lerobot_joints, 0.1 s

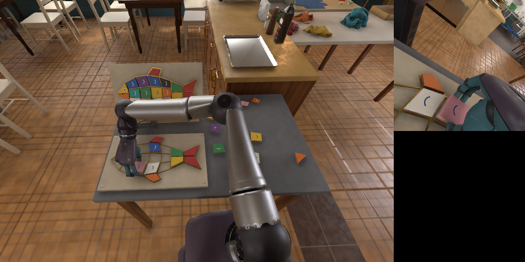R joints -7 76 74 74 -35 85 -101, 361 377 50, 0 -1 -100, -99 12 0, 44, tips 15 17 124, 24 76 125, 7 76 125, -10 42 56, -22 42 51. Torso joints 626. Base. Head -3 52. Camera 18 152 704, 62 -3 -79, -5 -100 0
{"j1.pos": -7.1, "j2.pos": 76.1, "j3.pos": 74.2, "j4.pos": 73.8, "j5.pos": -35.2, "j6.pos": 85.0, "j7.pos": -100.8, "grip.pos": 46, "thumb_x.pos": 15.1, "thumb_y.pos": 17.3, "thumb_z.pos": 124.2, "index_x.pos": 24.2, "index_y.pos": 76.1, "index_z.pos": 125.1, "middle_x.pos": 6.5, "middle_y.pos": 76.0, "middle_z.pos": 125.4, "ring_x.pos": -10.1, "ring_y.pos": 42.5, "ring_z.pos": 56.1, "little_x.pos": -21.8, "little_y.pos": 41.7, "little_z.pos": 50.7, "t1.pos": 625.6, "forward.pos": 0.0, "left.pos": 0.0, "turn_left.pos": 0.0, "pan.pos": -2.8, "tilt.pos": 51.7}

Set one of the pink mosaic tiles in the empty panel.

{"j1.pos": -7.1, "j2.pos": 76.1, "j3.pos": 74.2, "j4.pos": 73.9, "j5.pos": -35.5, "j6.pos": 84.8, "j7.pos": -101.2, "grip.pos": 30, "thumb_x.pos": 15.9, "thumb_y.pos": 30.3, "thumb_z.pos": 122.2, "index_x.pos": 23.6, "index_y.pos": 69.6, "index_z.pos": 124.2, "middle_x.pos": 6.3, "middle_y.pos": 68.6, "middle_z.pos": 123.9, "ring_x.pos": -10.6, "ring_y.pos": 42.0, "ring_z.pos": 56.7, "little_x.pos": -21.4, "little_y.pos": 41.7, "little_z.pos": 50.7, "t1.pos": 625.6, "forward.pos": 0.0, "left.pos": -0.1, "turn_left.pos": 0.0, "pan.pos": -3.0, "tilt.pos": 51.7}
